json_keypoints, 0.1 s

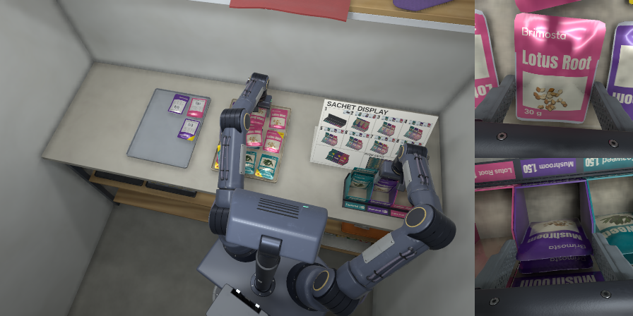R 555 -200 116, -3 -1 -100, -37 93 0, 79. L 613 439 17, 0 0 -100, -32 95 0, 79. Base. Camera -139 -43 1305, 34 30 -89, 57 -82 -5
{"right": {"points": [558.0, -198.2, 235.7, 573.2, -245.7, 115.7, 536.0, -153.4, 115.7]}, "left": {"points": [613.5, 439.2, 137.3, 597.3, 486.0, 17.3, 629.4, 392.2, 17.3]}, "base": [0.0, 0.0, 0.000]}

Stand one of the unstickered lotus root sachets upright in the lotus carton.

{"right": {"points": [558.3, -197.9, 235.0, 576.3, -252.4, 115.0, 533.4, -146.2, 115.1]}, "left": {"points": [613.6, 439.4, 148.2, 598.3, 483.9, 28.2, 628.8, 394.9, 28.2]}}
